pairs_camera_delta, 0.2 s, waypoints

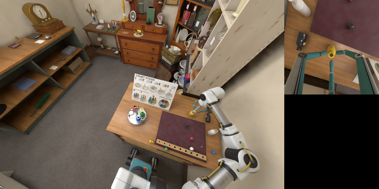R 493 152 881, 0 55 84, -89 -38 25, 34, tips 0 -23 199, 20 12 199, -21 12 200. Base. Camera 1726, -1 -55 -84

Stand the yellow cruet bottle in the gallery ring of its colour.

position x=+1 y=+10 z=+15 rotation rx=+0.0 ry=+0.2 rz=-0.5 grip=-1 thumb thumb_x=+0 thumb_y=+0 thumb_z=+0 index index_x=+0 index_y=+0 index_z=+0 middle middle_x=+0 middle_y=+0 middle_z=+0 | base forward=+0 left=+0 turn_left=+0.0
